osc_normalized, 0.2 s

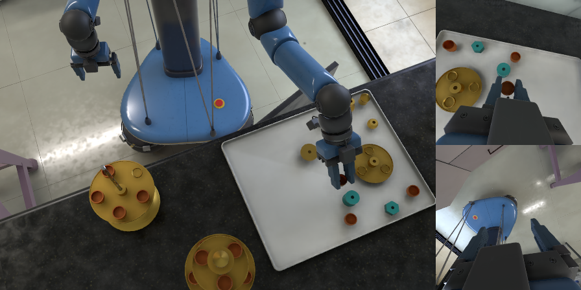R 240 -220 -1, 0 0 -100, 0 -100 0, 94. L 634 408 65, 61 20 -77, 31 -95 0, 29. Base. Camera 910 74 1062, -37 3 -93, 8 100 0

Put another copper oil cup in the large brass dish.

[0.000, 0.000, 0.000, 0.000, 0.000, 0.000, -1.00, -0.012, -0.206, 0.139, 0.000, 0.000, 0.000, 0.51, 0.000, 0.000, 0.000]
